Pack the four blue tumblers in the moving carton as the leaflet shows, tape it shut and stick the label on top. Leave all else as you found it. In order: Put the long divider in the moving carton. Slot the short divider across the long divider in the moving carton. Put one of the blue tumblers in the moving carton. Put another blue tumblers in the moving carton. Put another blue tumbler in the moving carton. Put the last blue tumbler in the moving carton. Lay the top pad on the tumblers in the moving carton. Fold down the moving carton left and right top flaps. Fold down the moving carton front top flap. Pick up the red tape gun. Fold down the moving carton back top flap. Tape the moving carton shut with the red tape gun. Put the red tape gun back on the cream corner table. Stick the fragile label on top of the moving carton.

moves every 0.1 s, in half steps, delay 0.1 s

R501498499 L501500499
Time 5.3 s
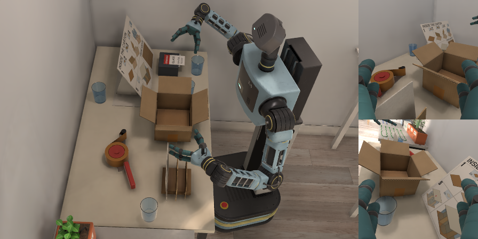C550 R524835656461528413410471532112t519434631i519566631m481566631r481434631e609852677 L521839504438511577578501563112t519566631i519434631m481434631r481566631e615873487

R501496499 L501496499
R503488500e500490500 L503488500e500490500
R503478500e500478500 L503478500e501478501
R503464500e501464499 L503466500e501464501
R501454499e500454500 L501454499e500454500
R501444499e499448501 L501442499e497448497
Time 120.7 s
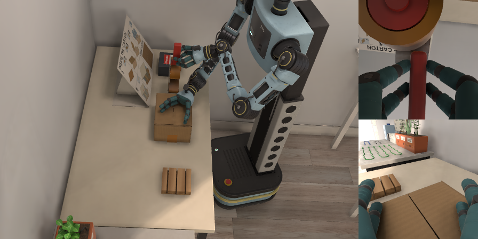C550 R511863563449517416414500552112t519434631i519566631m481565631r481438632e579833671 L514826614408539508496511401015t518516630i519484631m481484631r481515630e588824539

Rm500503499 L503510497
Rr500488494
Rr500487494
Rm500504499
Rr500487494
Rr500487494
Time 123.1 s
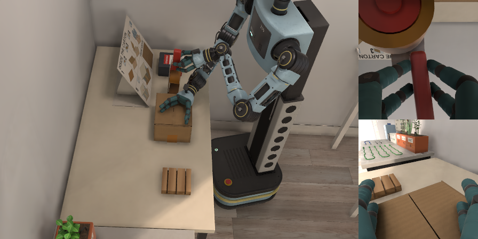C550 R512863564449517415414500551112t519434631i519566631m481566632r481432631e579833672 L514823607409542504496501400015t519517631i519485630m481488628r481519632e586822535

Rr500493497 L500462465513500501500
L501476455518500501500
Rr500494497 L501486446524500500500
Rr500494497 L501492443525500499500
Rm500507497 L501494441527498500500
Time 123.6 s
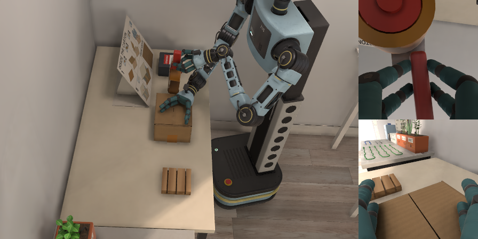C550 R512863563450517415414500551112t519434631i519566631m481566631r481433631e579833672 L513818598410541512496518402015t519517631i519485630m481488628r481519632e591821526

Rr500494497 L501498443524498500500
Rm500506497 L501502443524500500500t500473486m500535475r500457470
L499504445523500499500
L499504445521500501500
Rm500506497r500494498 L499506448518500501500i500538475m500534476r500458471
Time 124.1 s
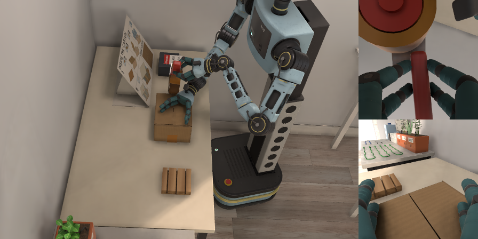C550 R512863563450517415414500551112t519434631i519566631m481567631r481433631e579833672 L513818586410538520496538408015t519517631i519486630m481488629r481519632e601819514

L501508455516500501500
Rr500495498 L500508465513500501500
L501506479
hold
Rm500505498
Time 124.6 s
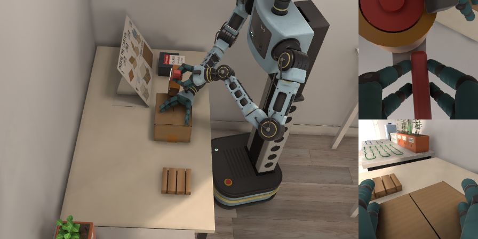C550 R512863563450517415414500551112t519434631i519566631m481567631r481434631e579833672 L513819579410536523496546411015t519517631i519486630m481487629r481518631e607816507

hold
hold
R503500503
R506488503m500504498 Lr501458470
R520478505
R539470508504500498500
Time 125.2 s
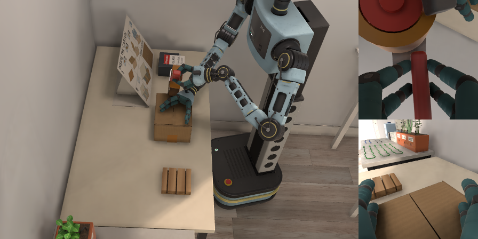C550 R512862564450519416414500551112t519434631i519566631m481570629r481430629e578833674 L513819579410536523496546412015t519517631i519485630m481487629r481518631e607817507

R571476514504500498500m500498501r500503501e524500539
R597486519506502497500m500496502r500504502e548504542 L503500500i501538475m501534477
R614494521506502497500r500505502 L502500489
R613496520506502497500 L502502472500500500500
R591506516506500497500 L501502446
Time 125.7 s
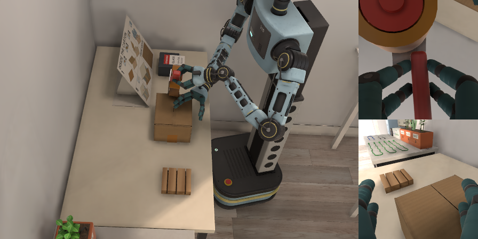C550 R533859567449524417415500552112t519434631i519566631m481567631r481433631e589833683 L513819577410536523496547412015t519517631i519485630m481487629r481518631e608815506

R563518509 L501504425500500500500
R534526504 L501504411500500500500
R516528501 L499506407501500501500
R504520501 L499506407501498501500
L499504407501498501500t499473485i501538475m501534478r501458470
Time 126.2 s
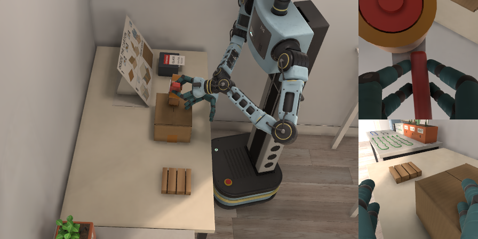C550 R541863568450525417414500552112t519434631i519566631m481567631r481434631e599834682 L512820559410536525496549413015t519516631i519485630m481487629r481518631e618804494

L501504408
Rm500498501 L499504407500500500500
L499506407500500500500
L499506407500500500500
L500506418503500500500
